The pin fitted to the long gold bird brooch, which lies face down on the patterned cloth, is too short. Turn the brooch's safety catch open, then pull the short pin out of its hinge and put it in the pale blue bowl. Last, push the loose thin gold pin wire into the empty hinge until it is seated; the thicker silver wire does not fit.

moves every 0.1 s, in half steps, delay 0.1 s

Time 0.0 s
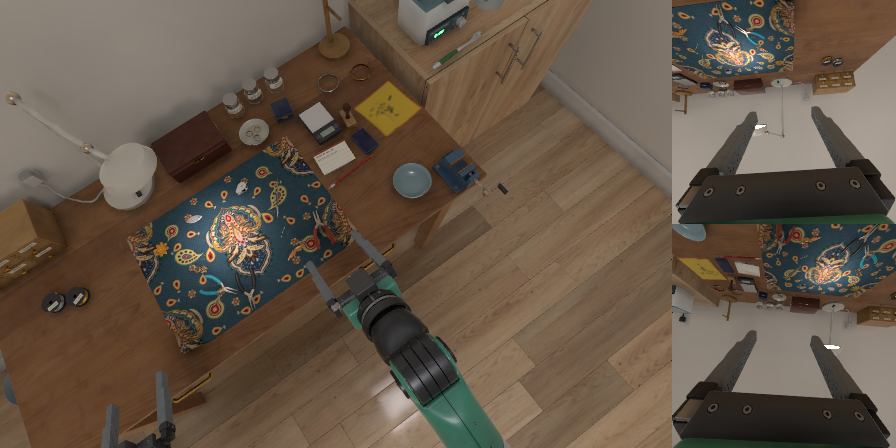C571 R483647286452554569418500443080e547627194 L402654229452554569418500443080e466628137

hold
L498496502502500500500
L490478507506498504500
L479446513516494507500
L463402522531490514500
L449354527545486521500
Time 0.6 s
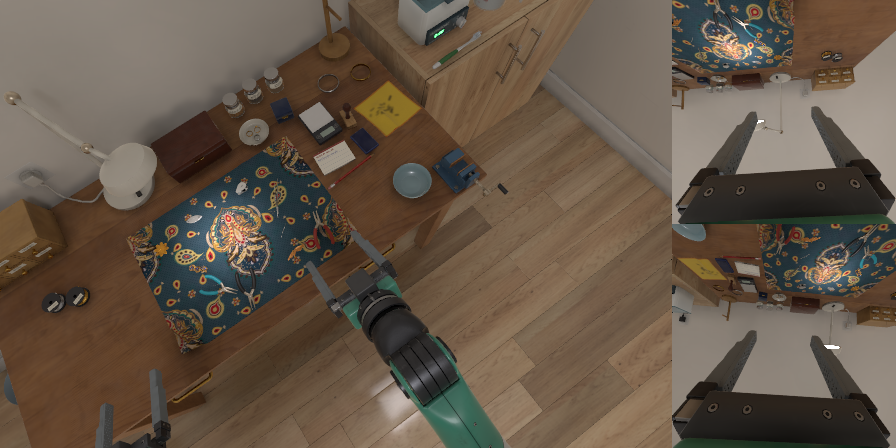C571 R483647286452554569418500443080e547627194 L400649230450550571419501442080e465628137

L441300525562484528500
L443246517576484534500
L452198503591486541500
L469172488597488548500
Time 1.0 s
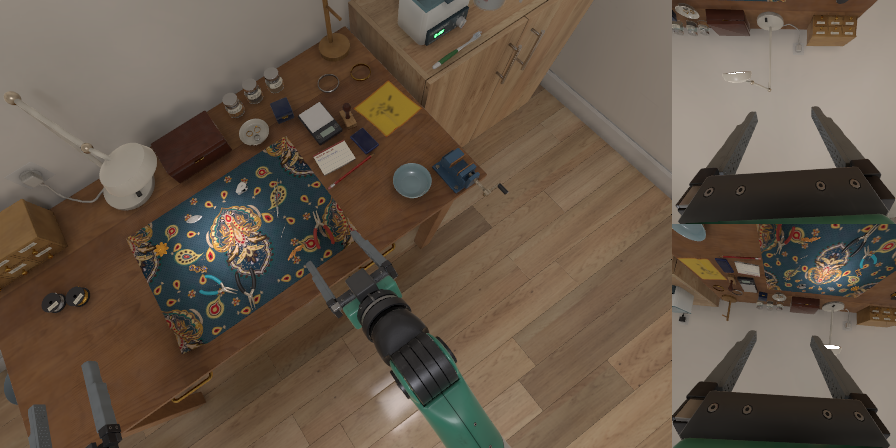C571 R483647286452554569418500443080e547627194 L391619234439518577423509437080e463627139

L491184486592492559500
L514228507572498566500
L542280540550504571500
L572320574532512574500
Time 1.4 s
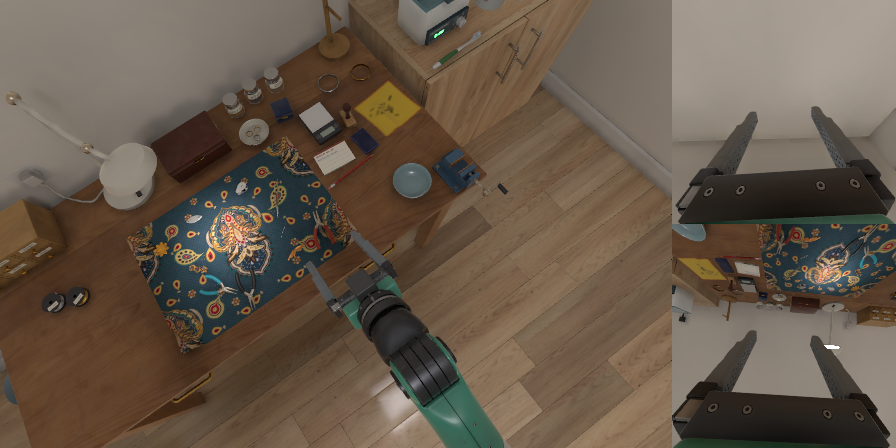C571 R483647286452554569418500443080e547627194 L389573234438466571422515440080e459623145

L606348600519522579500
L639368614511536582500
L665390613503550582500
L679422606493564579500
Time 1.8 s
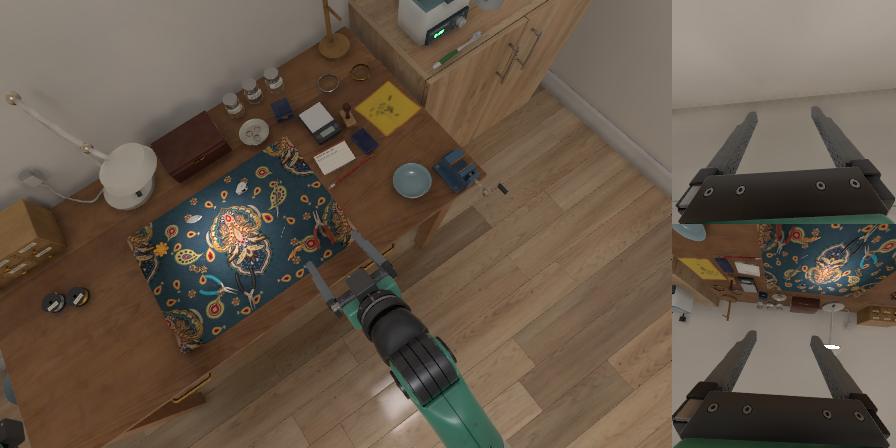C571 R483647286452554569418500443080e547627194 L404548247467437570415488449080e454616156

L680468600474574572500
L670518592454578563500
L647568584433576554500
L618612569415568545500
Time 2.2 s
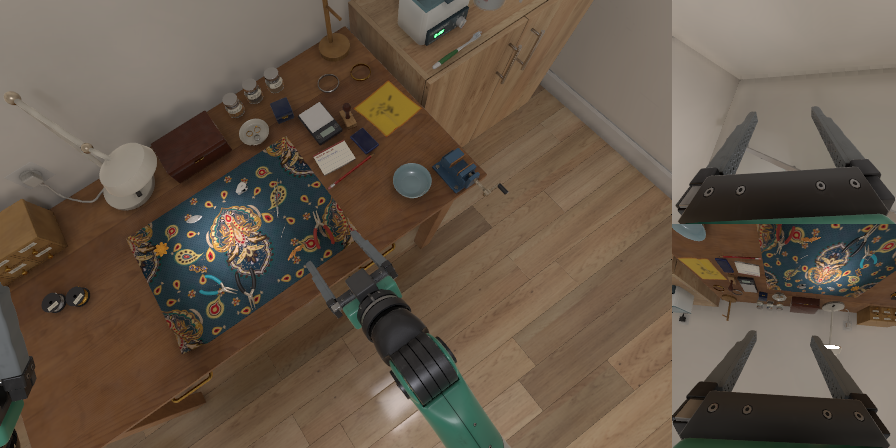C571 R483647286452554569418500443080e547627194 L432542262519442579414452486080e449606165

L581644549400556538500
L546664527389542529500
L514668501383528523500
L487662477383514515500
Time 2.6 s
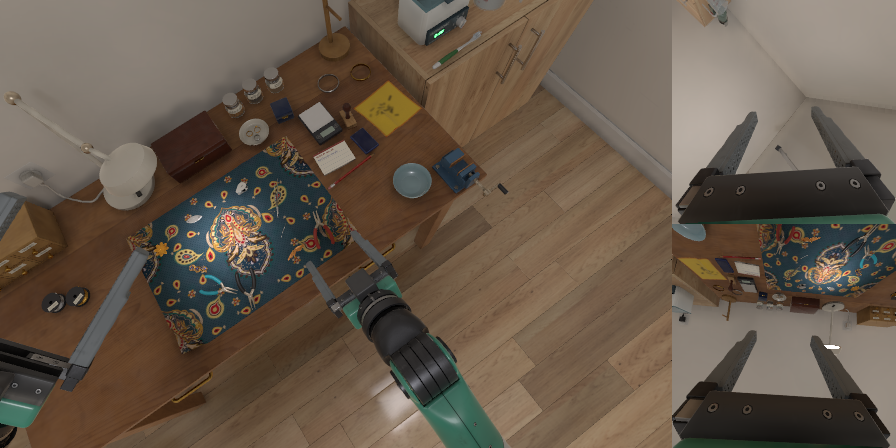C571 R483647286452554569418500443080e547627194 L445563270552492585428442538080e443595171

L467648456386504511500
L454630439392494508500
L450608429402488506500
L450586427412484505500
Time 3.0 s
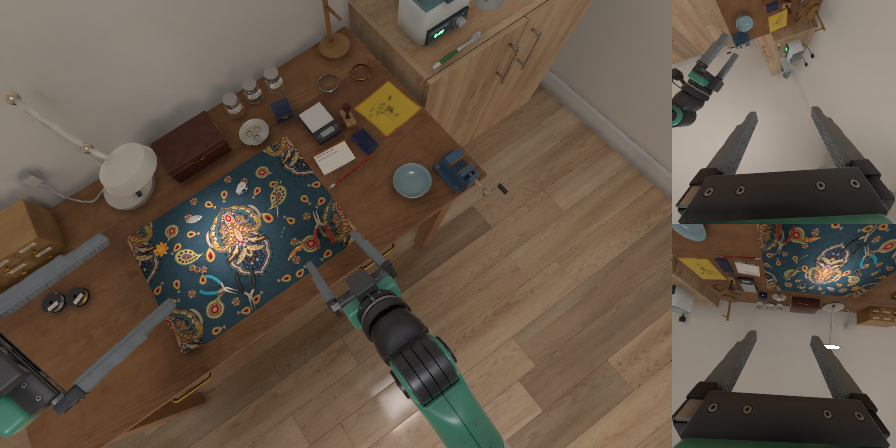C571 R483647286452554569418500443080e547627194 L441585264553543573432469567080e438585174

L454564429426482504500
L462546438440482504500
L471530452456486503500
L482518467472490502500
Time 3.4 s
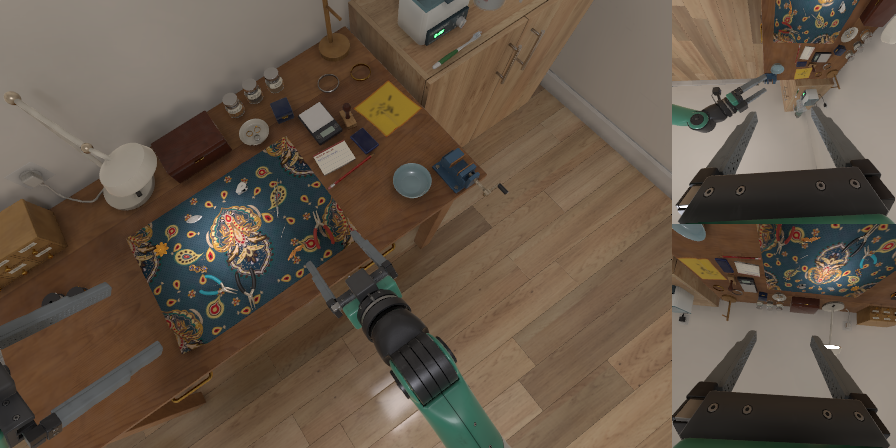C571 R483647286452554569418500443080e547627194 L434595254546569556427494568080e436579175

hold
hold
hold
hold
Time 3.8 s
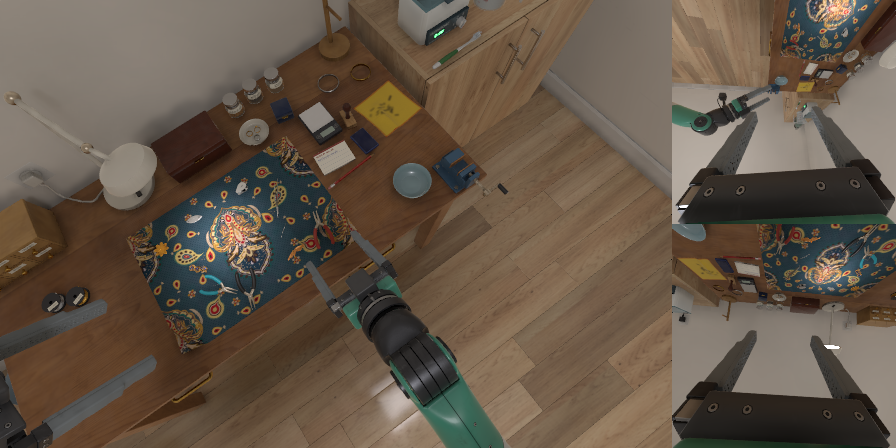C571 R483647286452554569418500443080e547627194 L432597251544574551424500565080e436577176

hold
R500494506502502502500
R501484518506506504500
R504466536512512507500
R505442556521518511500
R506416574531524516500
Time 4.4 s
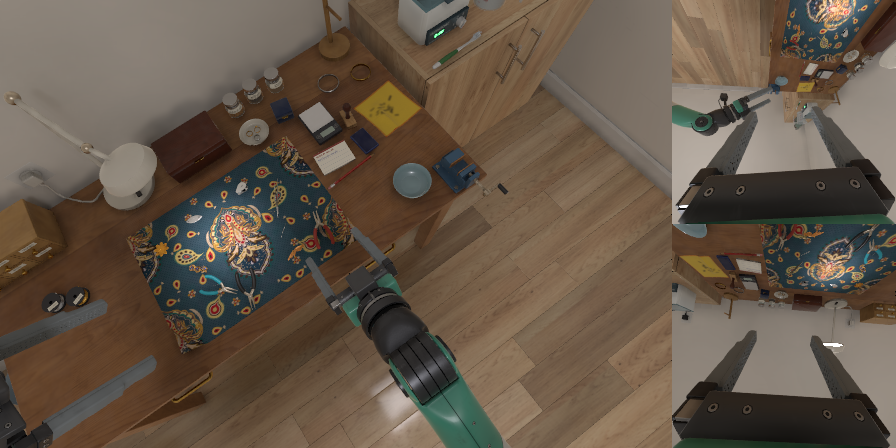C571 R484645288453551572416500445080e546627195 L432597251544574551424500565080e436577176

R505386588539528524500
R501356592550526529500
R495324588558524535500
R484298575566516538500
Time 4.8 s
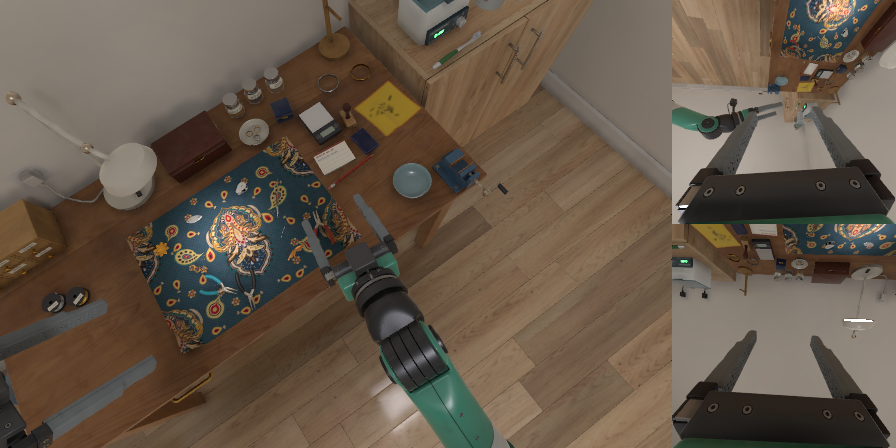C571 R485630300459532585410500457080e544625199 L432597251544574551424500565080e436577176

R467276554572504540500
R447264525578490539500
R421262493580474535500
R393274456578458527500
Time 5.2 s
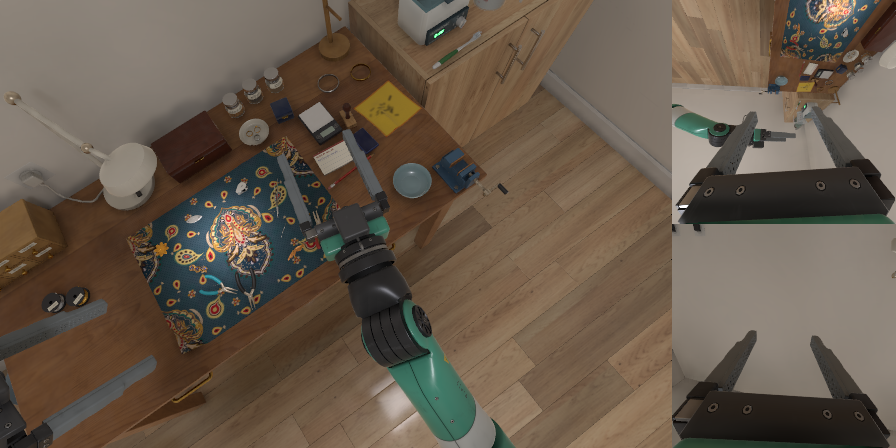C571 R481597311462491592408496461080e538621206 L432597251544574551424500565080e436577176

R367298424571442516500
R346336399562428500500
R333386384549420483500
R325444378532416464500
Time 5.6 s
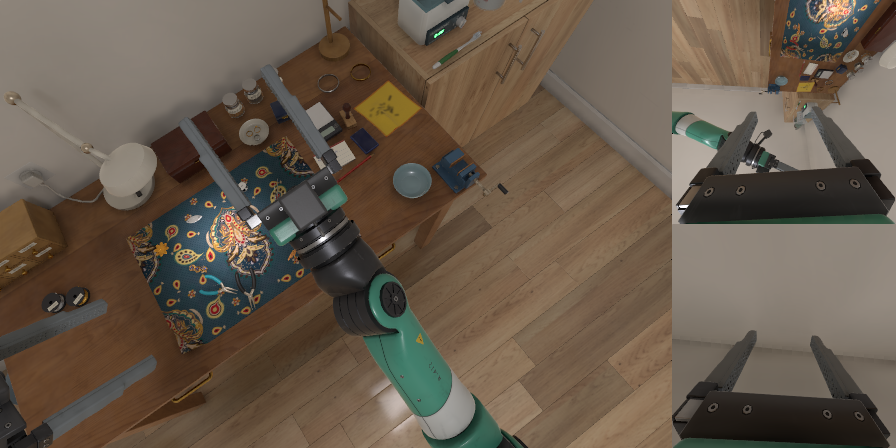C571 R463564303445453569420506440080e532613214 L432597251544574551424500565080e436577176

R329504384515418445500
R348554399498426430500
R375594421483438417500
R411624447473452409500
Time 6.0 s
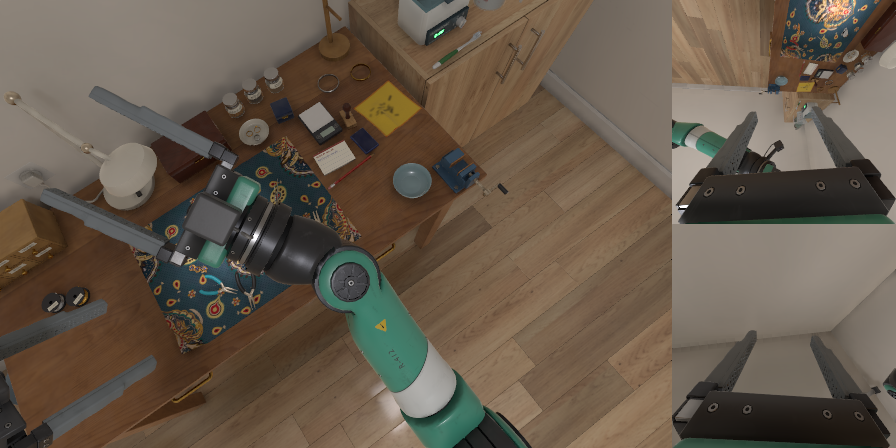C571 R437559285413462531457529415080e526604221 L432597251544574551424500565080e436577176

R448640471462470404500
R483644491458486404500
R516636507455502409500
R539622518457514414500
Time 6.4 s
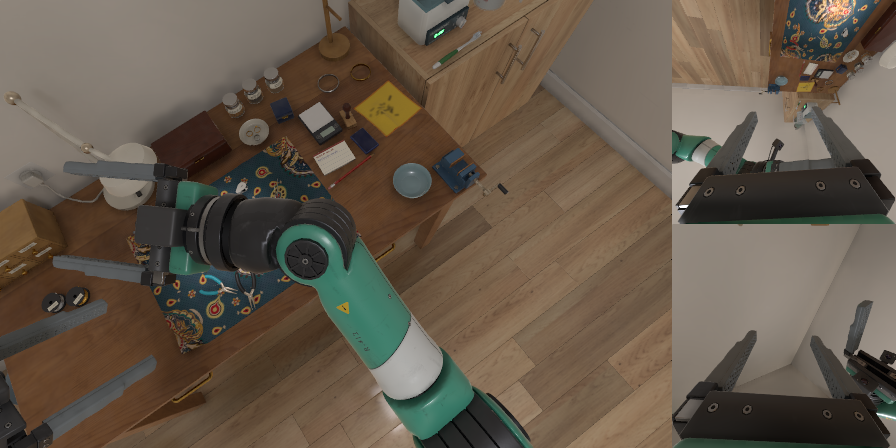C571 R425578278401510513490526404080e521594226 L432597251544574551424500565080e436577176

R557604523459522422500
R566584524464528432500
R565564522471528444500
R559548519477526455500
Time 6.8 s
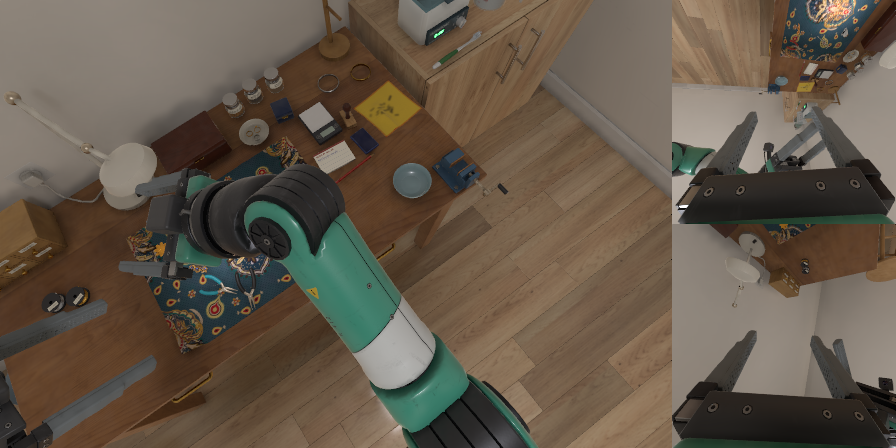C571 R432595281416552514489508401080e518586229 L432597251544574551424500565080e436577176

R547532515484522467500
R531520510489516477500
R516510505
hold
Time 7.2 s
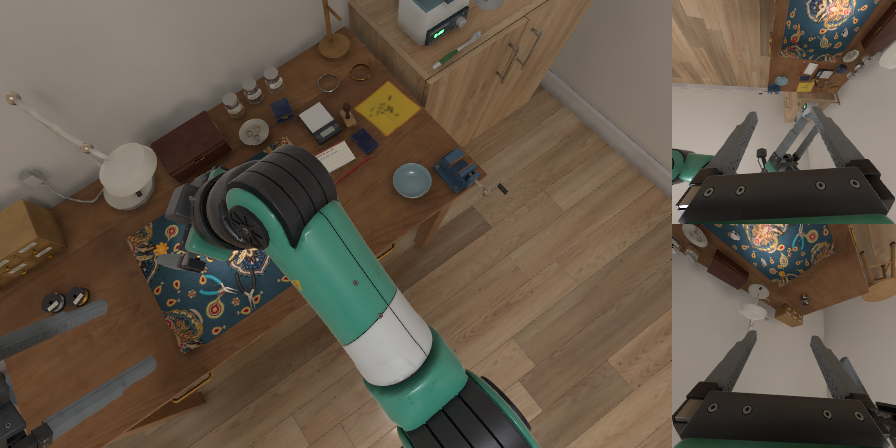C571 R440601283430570517477501403080e517582230 L432597251544574551424500565080e436577176

hold
hold
L500502500
R500506500 L500506500
R500516500e500516500 L500516500e500514500
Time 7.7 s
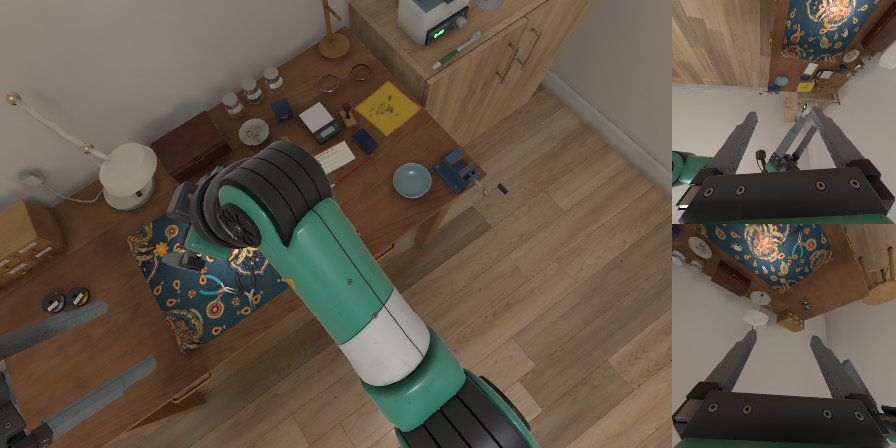C571 R441602284433572517476500403080e517581230 L432597251544574551424500565080e436577176

R500528500e500530500 L500528500e500526500
R500542500e500544500 L500542500e500540500
R500552500e502554500 L500554500e500550500
R500564500e502562498 L500566500e500560498
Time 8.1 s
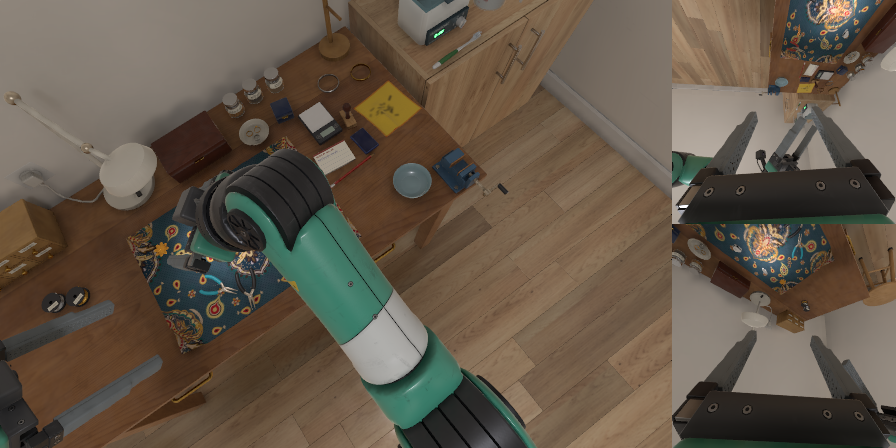C571 R441606284433572517476500403080e517584230 L432601251544574551424500566080e436580176

R500564500e502562498 L500566500e500560498
R500562500e502560500 L500562500e500558500
R500558500e500558500 L500556500e500556500
R500558500e500558500 L500556500e500556500
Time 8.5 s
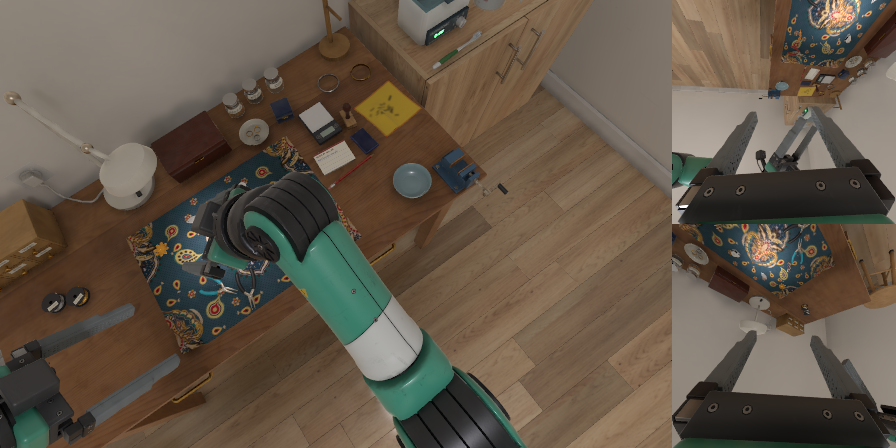C571 R441615284433572517476500403080e517593230 L432610251544574551425500566080e436589176

R500556500e500558500 L500556500e500556500
R500556500e500558500 L500558500e500556500
R500556500e500556500 L500556500e500556500
R500554500e500556500 L500554500e500554500
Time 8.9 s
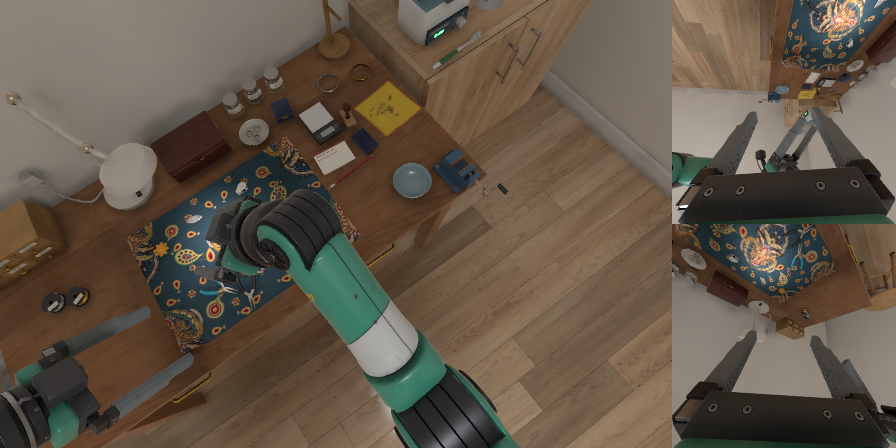C571 R441624284433572517476500403080e517602230 L432619251544574551424500566080e436598176

R500558500e500558500 L500556500e500556500
R500556500e500558500 L500556500e500556500
R500558500e500558500 L500558500e500556500
R500556500e500556500 L500556500e500554500
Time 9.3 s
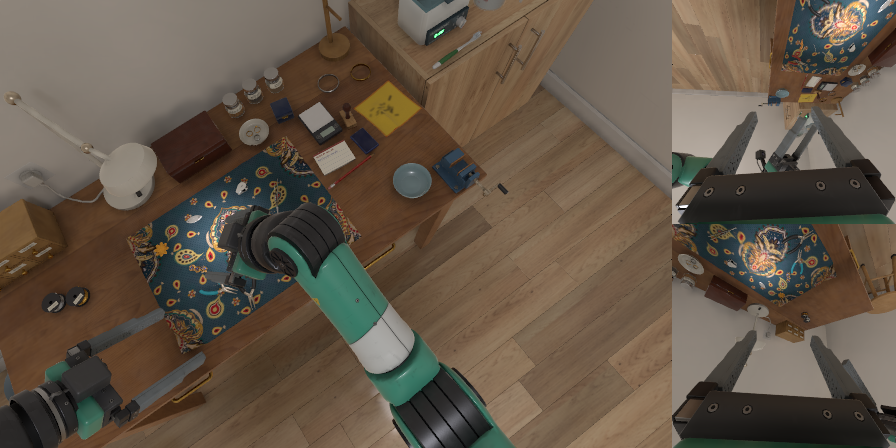C571 R441633284433572517476500403080e517611230 L432628251544574551424500566080e436607176

R500552500e500554500 L500554500e500552500
R500554500e500554500 L500554500e500552500
R500552500e500552500 L500552500e500552500
R500552500e500552500 L500552500e500552500
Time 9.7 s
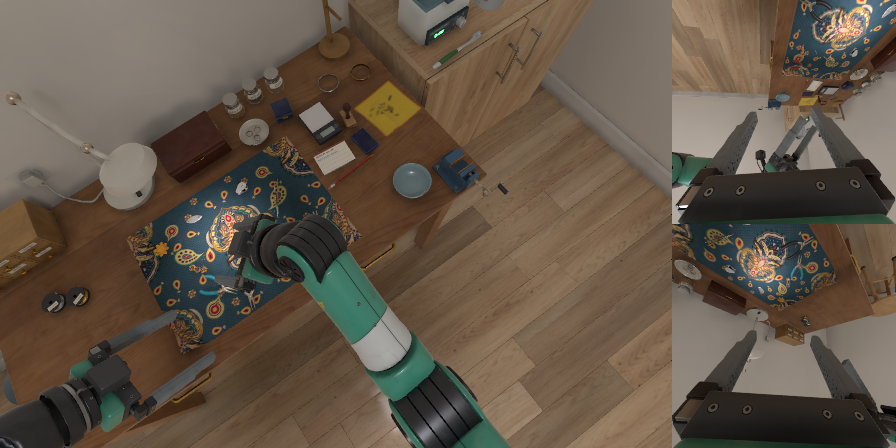C571 R441641284433572517476500403080e517619230 L432636251544574551424500566080e436615176

R500550500e500552500 L500550500e500550500
R500550500e500552500 L500550500e500550500
R500550500e500552500 L500550500e500550500
R500550500e500552500 L500550500e500550500
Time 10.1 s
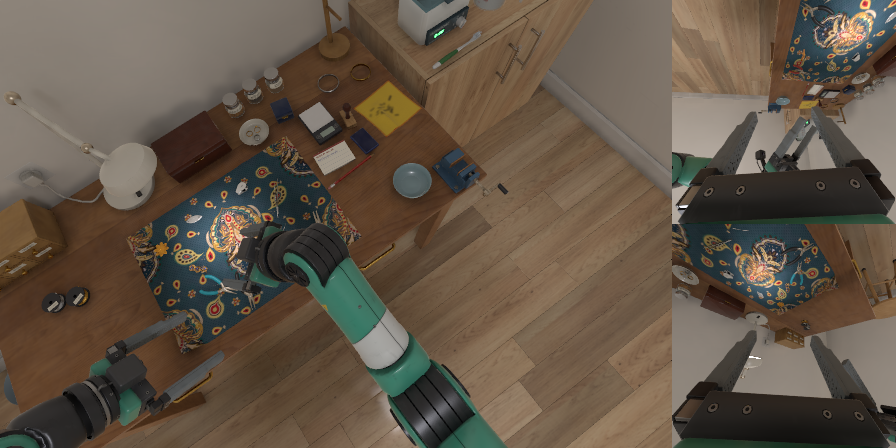C571 R441649284433572517476500403080e517627230 L432644251544574551424500566080e436623176

R500550500e500552500 L500550500e500550500
R500544500e498548502 L500544500e498546502
R500534500e498540502 L500534500e498538502
hold
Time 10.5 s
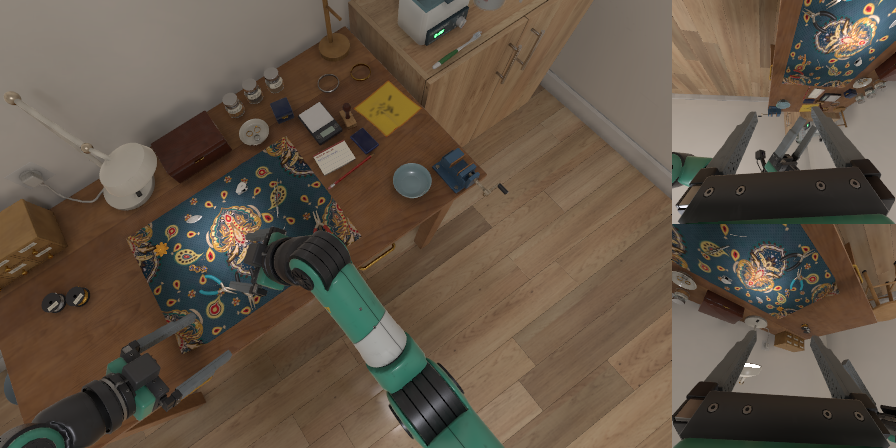C571 R441657283433572517476500403080e517635230 L432652251544574551424500565080e436631176

R500510500 L500510500
hold
hold
hold
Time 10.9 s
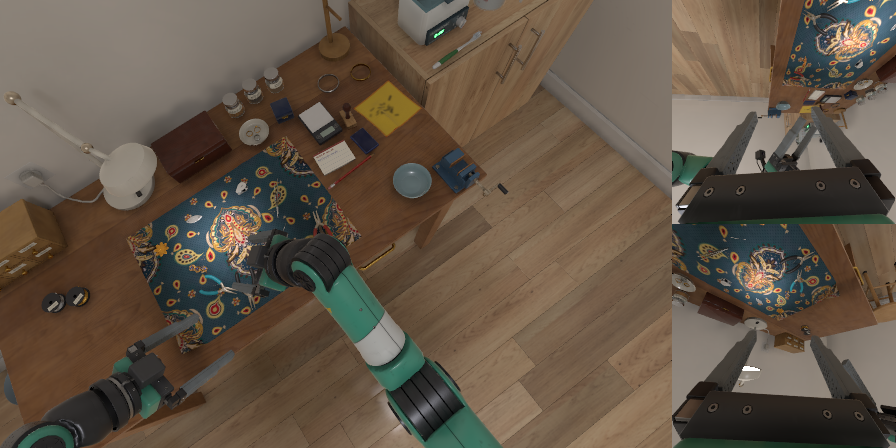C571 R441659284433572517476500403080e517638230 L432654251544574551424500565080e436634176

R500506500e500506500 L500506500e500504500
R500514500e500514500 L500514500e500512500
R500524500e500526500 L500526500e500524500
R500538500e500538500 L500538500e500538500
